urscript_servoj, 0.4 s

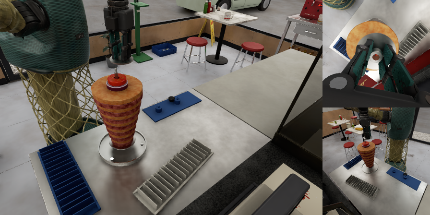R joints 131 54 63 107 -66 -91 -43, 679 -292 446, -1 0 -100, 100 1 -1, 23. Torso joints 685. Camera 1090 -871 744, -31 73 -60, 90 42 5
servoj([2.2844, 0.9450, 1.1007, 1.8682, -1.1479, -1.5849, -0.7563])
rq_move(202)
set_torso([0.685])

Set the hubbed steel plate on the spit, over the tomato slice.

servoj([2.2780, 1.0013, 1.0980, 1.8671, -1.1801, -1.6069, -0.8019])
rq_move(255)
set_torso([0.686])
